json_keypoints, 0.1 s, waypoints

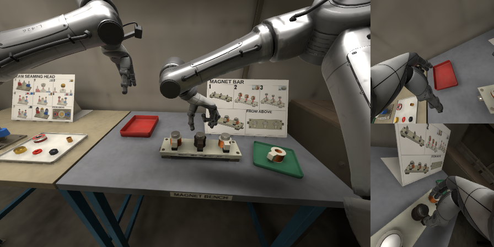R 577 -176 134, -1 0 -100, 9 -100 0, 64, tips 12 11 134, 25 91 136, 7 91 135, -11 43 72. L 677 87 278, 0 0 -100, -100 0 0, 104, tips 9 10 133, 25 -112 135, 6 -113 135, -11 -113 131. Camera 145 -18 394, 86 -18 -48, -20 -98 0
{"right": {"points": [578.2, -176.1, 253.6, 573.6, -134.6, 133.5, 580.9, -218.2, 133.7], "thumb": [12.0, 10.5, 133.9], "index": [25.4, 90.5, 135.6], "middle": [6.5, 90.8, 135.2], "ring": [-10.8, 43.4, 71.5]}, "left": {"points": [677.8, 86.7, 398.2, 615.6, 86.8, 278.4, 739.3, 86.8, 278.0], "thumb": [8.8, 9.9, 133.1], "index": [24.9, -112.5, 134.8], "middle": [6.5, -112.6, 135.3], "ring": [-11.3, -113.2, 131.3]}}

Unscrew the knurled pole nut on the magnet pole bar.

{"right": {"points": [578.4, -174.9, 246.6, 574.1, -132.9, 126.6, 581.5, -216.8, 126.5], "thumb": [11.8, 10.3, 133.9], "index": [25.4, 90.7, 135.6], "middle": [6.5, 90.7, 135.1], "ring": [-10.8, 44.1, 71.1]}, "left": {"points": [677.7, 87.1, 398.4, 615.7, 87.2, 278.5, 739.4, 87.2, 278.3]}}
